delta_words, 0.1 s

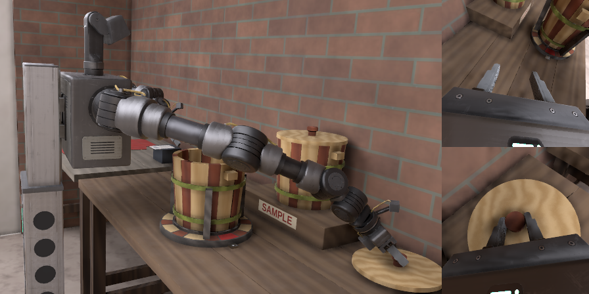R 507 488 1068, 73 68 2, 3 0 -100, 37. L -132 335 1734, 59 59 -56, -69 0 -72, 62. Base. Camera 1311, 1 20 98, 100 -6 0

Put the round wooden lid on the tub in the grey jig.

R up 4 tipaway 0 close 10 L right 0 B500500500
